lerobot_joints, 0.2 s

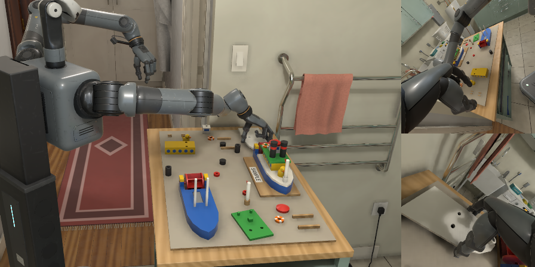R joints 71 53 -89 67 54 -59 89, 745 -366 900, 1 -1 -100, 73 -69 1, 93, tips 16 -7 123, 29 103 124, 6 102 124, -13 40 66. L joints 114 72 -96 111 142 -54 -43, 500 59 1131, 1 0 -100, 2 100 0, 19, tips 16 -22 124, 26 -71 125, 6 -44 75, -13 -40 66. Torso joints 666. Base. Camera -728 -1227 1711, 71 56 -42, 63 -77 4
{"right_j1.pos": 71.3, "right_j2.pos": 53.3, "right_j3.pos": -89.0, "right_j4.pos": 66.5, "right_j5.pos": 54.2, "right_j6.pos": -59.4, "right_j7.pos": 89.4, "right_grip.pos": 97, "right_thumb_x.pos": 16.2, "right_thumb_y.pos": -7.0, "right_thumb_z.pos": 122.9, "right_index_x.pos": 28.7, "right_index_y.pos": 103.0, "right_index_z.pos": 124.4, "right_middle_x.pos": 5.6, "right_middle_y.pos": 102.3, "right_middle_z.pos": 124.4, "right_ring_x.pos": -13.1, "right_ring_y.pos": 40.2, "right_ring_z.pos": 66.4, "left_j1.pos": 114.2, "left_j2.pos": 71.9, "left_j3.pos": -95.6, "left_j4.pos": 111.0, "left_j5.pos": 141.6, "left_j6.pos": -54.2, "left_j7.pos": -43.1, "left_grip.pos": 20, "left_thumb_x.pos": 16.4, "left_thumb_y.pos": -21.5, "left_thumb_z.pos": 123.5, "left_index_x.pos": 25.7, "left_index_y.pos": -71.1, "left_index_z.pos": 125.2, "left_middle_x.pos": 5.6, "left_middle_y.pos": -43.7, "left_middle_z.pos": 74.7, "left_ring_x.pos": -13.1, "left_ring_y.pos": -40.5, "left_ring_z.pos": 66.4, "t1.pos": 666.2, "forward.pos": 0.0, "left.pos": 0.0, "turn_left.pos": 0.0}

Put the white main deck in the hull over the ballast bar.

{"right_j1.pos": 71.3, "right_j2.pos": 53.3, "right_j3.pos": -89.0, "right_j4.pos": 66.5, "right_j5.pos": 54.3, "right_j6.pos": -59.4, "right_j7.pos": 89.3, "right_grip.pos": 82, "right_thumb_x.pos": 16.8, "right_thumb_y.pos": -2.6, "right_thumb_z.pos": 124.0, "right_index_x.pos": 28.8, "right_index_y.pos": 103.1, "right_index_z.pos": 124.9, "right_middle_x.pos": 5.6, "right_middle_y.pos": 98.4, "right_middle_z.pos": 124.4, "right_ring_x.pos": -13.2, "right_ring_y.pos": 40.2, "right_ring_z.pos": 66.5, "left_j1.pos": 114.2, "left_j2.pos": 71.9, "left_j3.pos": -95.6, "left_j4.pos": 111.0, "left_j5.pos": 141.6, "left_j6.pos": -54.2, "left_j7.pos": -43.1, "left_grip.pos": 20, "left_thumb_x.pos": 16.2, "left_thumb_y.pos": -20.8, "left_thumb_z.pos": 123.8, "left_index_x.pos": 25.4, "left_index_y.pos": -71.2, "left_index_z.pos": 125.2, "left_middle_x.pos": 5.6, "left_middle_y.pos": -43.8, "left_middle_z.pos": 75.2, "left_ring_x.pos": -13.2, "left_ring_y.pos": -40.5, "left_ring_z.pos": 66.5, "t1.pos": 666.1, "forward.pos": 0.0, "left.pos": 0.0, "turn_left.pos": 0.0}
